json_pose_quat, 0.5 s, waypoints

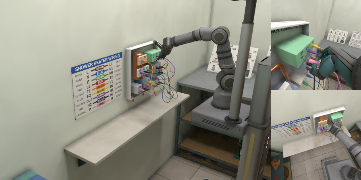R 541 -6 345, 59 4 -81, 7 -100 0, 2, tips 15 29 89, 16 48 92, 5 38 53. Base. Camera -478 1497 835, 59 -72 -37, -77 -63 1
{"arm": {"position": [0.541, -0.006, 0.345], "rotation": [0.010, -0.950, -0.031, -0.310], "gripper": 0.002, "thumb": [0.015, 0.029, 0.089], "index": [0.016, 0.048, 0.092], "middle": [0.005, 0.038, 0.053]}, "base": [0.000, 0.000, 0.000]}

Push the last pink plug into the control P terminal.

{"arm": {"position": [0.555, -0.003, 0.345], "rotation": [0.012, -0.945, -0.034, -0.324], "gripper": 0.000, "thumb": [0.016, 0.035, 0.087], "index": [0.016, 0.042, 0.089], "middle": [0.005, 0.037, 0.054]}}
